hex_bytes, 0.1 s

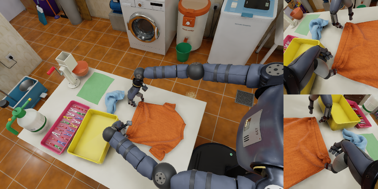R -139 953 539, 27 96 -10, -89 20 -41, 44, tips 15 17 124, 21 76 125, 4 76 125, -13 73 122, -29 75 110. L -218 951 339, 26 96 -10, 37 -20 -91, 44, tips 15 -17 124, 21 -76 125, 4 -77 125, -12 -73 123, -29 -75 110. Base. Camera 1879, -10 84 53, 99 12 0

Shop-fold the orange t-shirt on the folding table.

7E87EE7DA7FB7D880586B8008008008008008008008008008008008008008008007F880E7DB8317F280A87080080080080080080080080080080080080080E7ED7FC800800800
